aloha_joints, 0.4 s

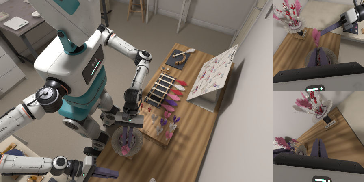R joints 80 118 -121 133 139 7 -12, 376 -398 136, 84 20 -50, -30 -59 -75, 4. L joints 73 -7 -77 85 70 -64 9, 389 -266 189, 6 -61 -79, -98 -16 6, 11. Torso joints 373. Base. Camera 516 -488 1006, -18 55 -82, 96 29 -1
[1.278, -0.117, -1.350, 1.481, 1.217, -1.124, 0.149, 0.09, 1.388, 2.062, -2.115, 2.324, 2.423, 0.130, -0.201, 0.03, 0.373, 0.000, 0.000, 0.000]

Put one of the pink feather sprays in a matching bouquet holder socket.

[1.278, -0.117, -1.350, 1.481, 1.216, -1.124, 0.149, 0.14, 1.387, 2.062, -2.114, 2.324, 2.424, 0.130, -0.201, 0.05, 0.373, 0.000, 0.000, 0.000]
